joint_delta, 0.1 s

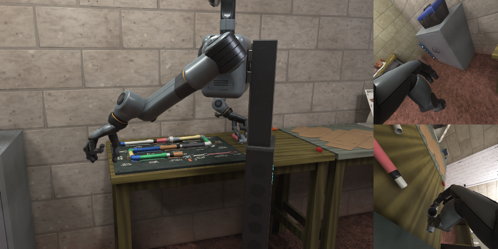R joints 24 102 -100 119 -93 62 -17, 8 -369 82, -30 37 -88, -88 -45 11, 11, tips 17 27 124, 25 64 125, 6 44 67, -13 41 60. L joints -59 82 17 128 30 -31 58, 385 456 184, 0 1 -100, -99 -14 0, 56, tips 16 -11 123, 27 -83 124, 6 -83 124, -13 -40 67. Torso joints 783. Base. Camera -176 1362 543, 28 -93 -23, -96 -28 0

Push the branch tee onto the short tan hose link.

R510496516547465484645489t501506499i500495499m500500500r500500500 L500500500500501501500501t500500500i500500500m500500500r500500500 B500500500
